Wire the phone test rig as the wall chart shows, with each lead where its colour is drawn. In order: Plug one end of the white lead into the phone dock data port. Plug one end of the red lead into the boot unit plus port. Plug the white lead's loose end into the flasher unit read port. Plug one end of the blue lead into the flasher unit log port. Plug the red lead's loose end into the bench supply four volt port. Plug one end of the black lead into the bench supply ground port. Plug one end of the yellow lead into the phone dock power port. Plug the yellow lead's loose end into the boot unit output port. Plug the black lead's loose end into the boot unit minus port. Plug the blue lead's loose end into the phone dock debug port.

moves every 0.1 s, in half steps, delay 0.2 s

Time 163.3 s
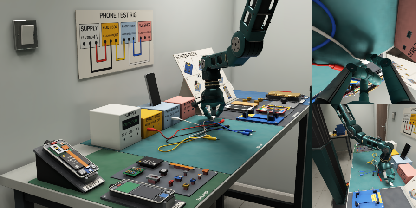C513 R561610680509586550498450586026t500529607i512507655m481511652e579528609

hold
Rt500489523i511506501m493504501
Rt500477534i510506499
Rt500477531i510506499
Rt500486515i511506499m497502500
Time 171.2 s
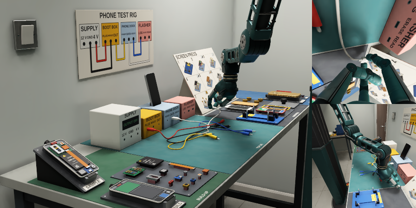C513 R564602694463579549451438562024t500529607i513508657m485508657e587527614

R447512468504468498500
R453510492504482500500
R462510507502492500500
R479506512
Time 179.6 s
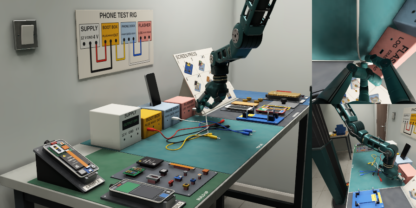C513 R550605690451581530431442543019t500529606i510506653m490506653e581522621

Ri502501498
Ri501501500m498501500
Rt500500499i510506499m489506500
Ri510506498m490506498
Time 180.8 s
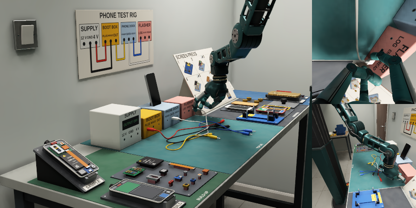C513 R549605690450581531431441542038t500529606i523513652m477513652e581521622

R504478498502500504500
R508456493505502508500
R513448481505516508500
R516450467505534508500
R519466454504550506500
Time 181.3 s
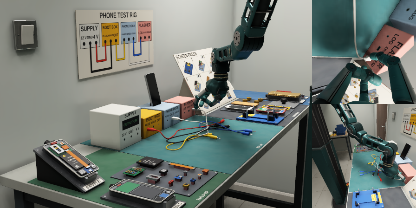C513 R550601690448579532432439542037t500529606i522513653m478513652e583524617

R518484448504560504500
R516496447502564502500
R514498447502566502500
R514498451502566502500
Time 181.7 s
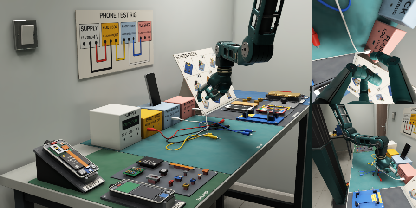C513 R554593682459576550452435559037t500529606i522513653m478513652e586532600

R516498451502566502500
R516500453502566502500
R514500453502566500500
R515502455502566500500
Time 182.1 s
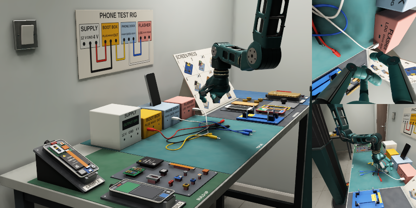C513 R558592671487575565485434574037t500529606i522513653m478513652e588536586

R515502457502566500500
R517502457502566500500
R515502459502566500500
R517504459500566500500
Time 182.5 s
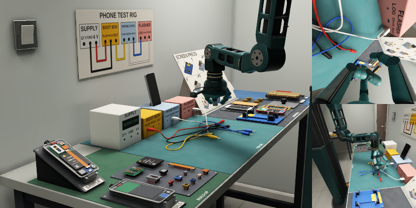C513 R562593662519574565521433571037t500529606i522513653m478513652e589536581

R517504461500566500500
R517504461502566500500
R519504462502566498500
R521506462500566498500
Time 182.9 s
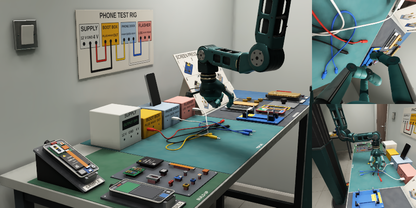C513 R566593652547573549551432553037t500529606i522513653m478513652e588536581

R521506462500566498500
R521508462500566498500
R521508464500566498500
R523508464500566500500
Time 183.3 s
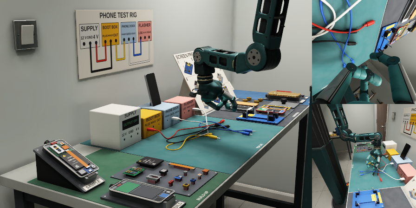C513 R571594643566572521568431522037t500529606i522513653m478513652e586536583

R525508464502566500500
R527510462500564498500
R527512464500564498500
R527510466500562498500
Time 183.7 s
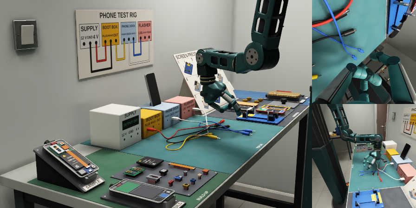C513 R576596635569572488570430488037t500529606i522513653m478513652e586536585

R526508468500556498500
R520508474498544498500
R515506481498530498500
R507502489500514500500
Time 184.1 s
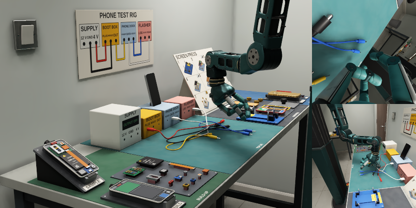C513 R581598626558571459557429459037t500529606i522513653m478513652e588536585

hold
R500500500500500500500
hold
Rt500496511i498499500m502499500
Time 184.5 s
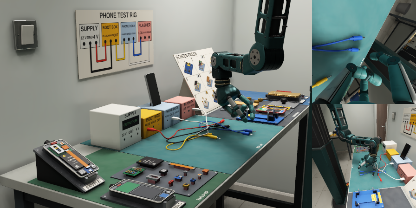C513 R583599623551570451551429452037t500529606i522513653m478513652e589536584

Rt500481532
Rt500477533
hold
Rt500491509
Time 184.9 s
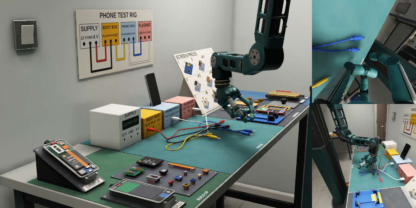C513 R583599624551570450551429452028t500519629i521512653m479512652e589536584

Rt500495504
Rt500498501
Rt500502497
Rt500503496
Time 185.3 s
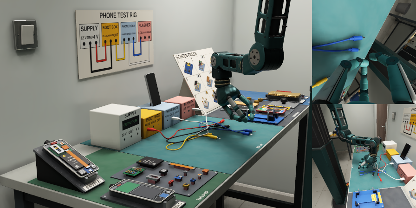C513 R583599624552570451551429452017t500504644i520512653m480512652e589536584

Rt500503496
hold
hold
R498522502500496500500t500500499
R496544502500492500500
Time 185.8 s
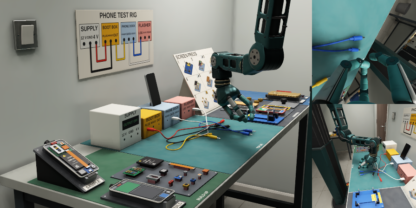C513 R583599624552570451551429452020t500507639i520512653m480512652e589536584

R496548500500492500500
R498542500502494500500
R500534500
R502526500t500500501
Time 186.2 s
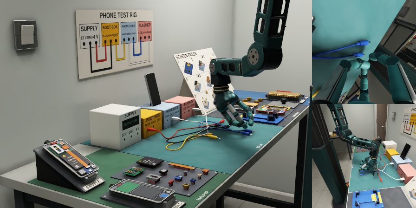C513 R583606624554570452552428454020t500507638i520512653m480512652e588536585

R502516500t500500499
R502508498t500499497
Rt500494500
R502504498498500500500t500491501
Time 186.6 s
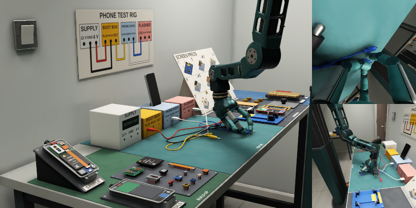C513 R582611624554570454553429454022t500511636i520512653m480512652e587535587

Rt500490501
Rt500490503
Rt500491504
Rt500493504
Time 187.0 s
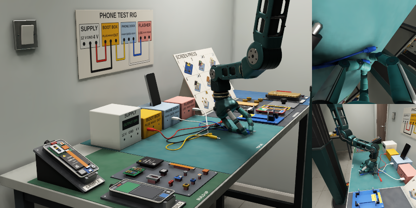C513 R583611624554571454554430454020t500508631i520512653m480512652e588536586

Rt500494504
Rt500495504
hold
Rt500496505
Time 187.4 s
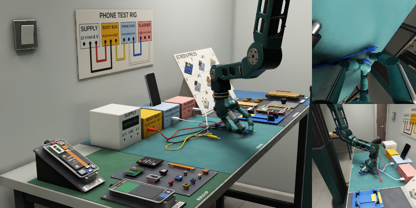C513 R583611624553571454554430454020t500508628i520512653m480512652e588536586

Rt500496505
Rt500496506
R500504500t500496507
Rt500495507
Rt500494507
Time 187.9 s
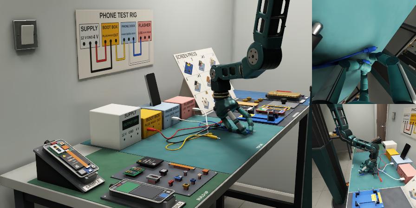C513 R583611624553571454554430454021t500509630i520512653m480512652e588536586

Ri498499500m502499500
Rt500493505i486492497m513492498
Rt500493505i486492497m514492498
Ri486492496m514492496
Ri486492495m515491494
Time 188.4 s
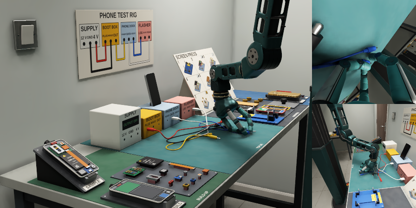C513 R583611624554571454554430454015t500509634i517510652m483510652e588536586

Ri484491493m516491493
Rm516491493
Ri484491492
Rt500496500
